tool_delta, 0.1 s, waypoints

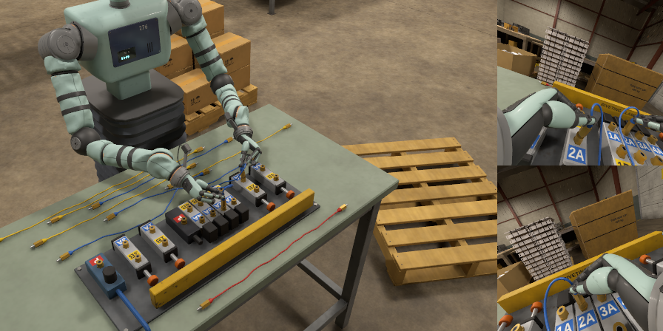R -64 930 1010, 90 41 13, 15 -1 -99, 0, tips 14 35 106, 15 47 106, 5 37 58. L 4 933 1149, -36 41 -84, -92 1 40, 0, tips 25 -34 106, 15 -39 104, 5 -37 57. Base. Camera 1036, 1 63 78, 100 -2 0

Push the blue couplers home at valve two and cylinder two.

R489502507500500501501t499510496i501485495m500500499 L497499502500499500504t491510499i498482502m500500505 B500500500
